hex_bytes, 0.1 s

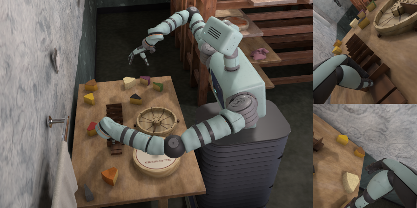R -115 902 1493, 0 100 0, -98 0 21, 81, tips 13 -10 103, 18 89 104, 3 90 105. L -221 1044 1036, 0 100 0, 14 0 -99, 0, tips 12 -33 105, 14 -46 106, 6 -37 62. Base. Camera 1098, -1 62 78, 100 2 0

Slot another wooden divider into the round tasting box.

80080080080080080000080080080080080080080080080080D7FD7B1800800800FFF7FF7DF7F58008227F48018017DF800800800
